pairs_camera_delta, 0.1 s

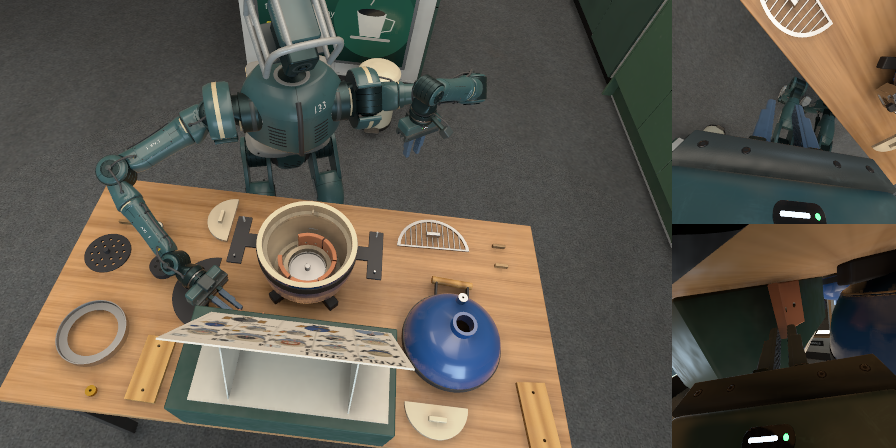R -262 222 1099, 81 57 -15, 56 -67 48, 11. L 217 -211 1212, -6 57 82, -88 36 -31, 24. Base. Camera 1879, 5 -55 -83

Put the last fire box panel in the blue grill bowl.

R: position x=-16 y=-11 z=+2 rotation rx=-0.1 ry=+0.1 rz=-0.1 grip=-11 | L: position x=+0 y=+0 z=+0
